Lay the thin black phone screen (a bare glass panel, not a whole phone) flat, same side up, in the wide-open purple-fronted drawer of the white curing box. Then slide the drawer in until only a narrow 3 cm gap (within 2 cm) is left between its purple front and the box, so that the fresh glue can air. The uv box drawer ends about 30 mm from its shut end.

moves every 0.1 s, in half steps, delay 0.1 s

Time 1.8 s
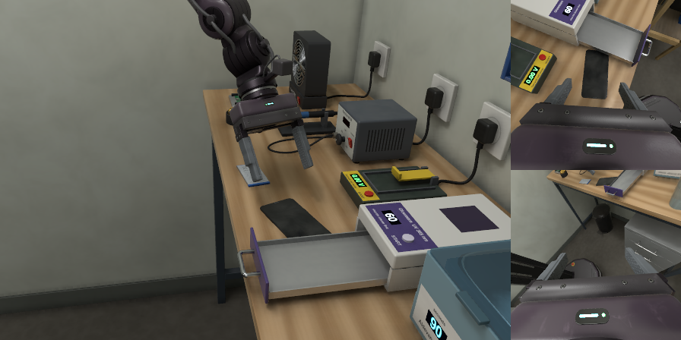C529 R430560294531562572581523446110e339482246 L513589412529577444412500453090e438479465

hold
L497498500
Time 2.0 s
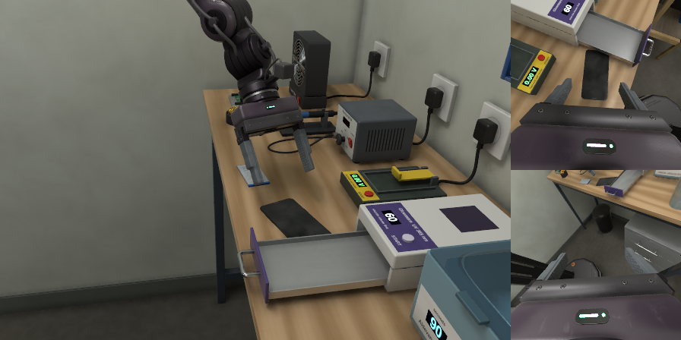C529 R430560294531562572581523446110e339482246 L514589411530577444412500453090e439481464

hold
hold
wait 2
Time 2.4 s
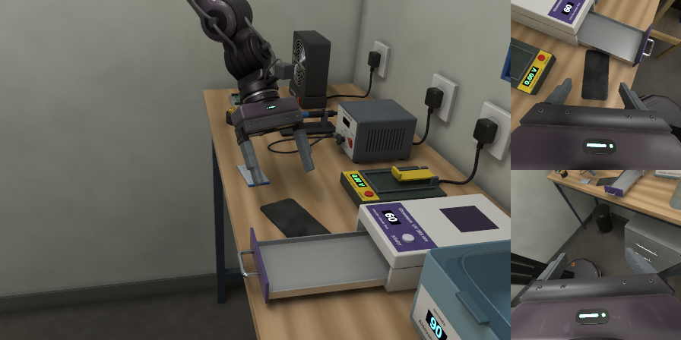C529 R430560294531562572581523446110e339482246 L514590411530578444412500453090e439481464

L494496499
L493494500
hold
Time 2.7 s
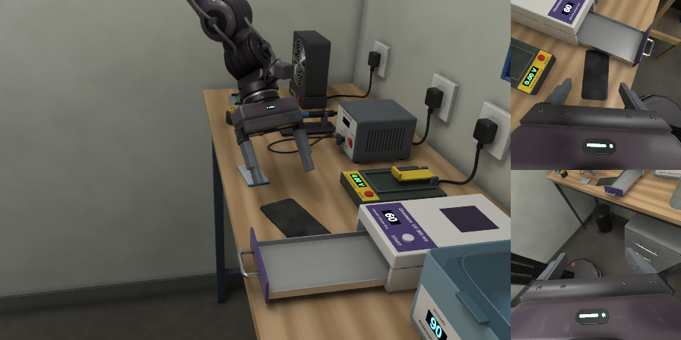C529 R430560294531562572581523446110e339482246 L514589411530578444412500453090e439481464

hold
hold
